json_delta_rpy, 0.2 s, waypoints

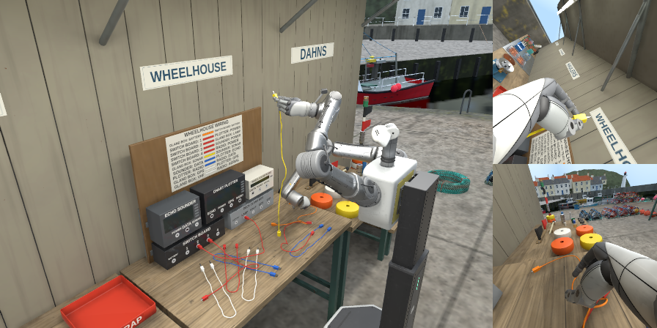R 556 3 104, 59 -26 -77, -40 -92 1, 16, tips 15 28 134, 16 74 135, 7 47 80, -11 43 71. L 439 370 849, 98 2 21, 1 -100 0, 1, tips 17 -38 133, 17 -63 134, 7 -48 67, -11 -46 60. Base. Camera -483 1583 1168, 63 -68 -38, -74 -67 -3

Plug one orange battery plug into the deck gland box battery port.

{"right": {"position": {"x": 7.2, "y": 24.5, "z": -4.6}, "rotation": {"roll": 0.2, "pitch": -0.1, "yaw": 15.5}, "thumb": {"thumb_x": -0.4, "thumb_y": -0.3, "thumb_z": -0.1}, "index": {"index_x": -0.1, "index_y": -0.5, "index_z": -0.1}, "middle": {"middle_x": -0.1, "middle_y": 0.3, "middle_z": -0.6}, "ring": {"ring_x": 0.0, "ring_y": 0.4, "ring_z": -0.8}}, "left": {"position": {"x": 0.3, "y": -1.3, "z": 0.2}, "grip": 0.00, "thumb": {"thumb_x": 0.0, "thumb_y": -37.0, "thumb_z": -19.0}, "index": {"index_x": 7.0, "index_y": 37.2, "index_z": -21.0}, "ring": {"ring_x": 0.0, "ring_y": 0.6, "ring_z": 0.1}}}
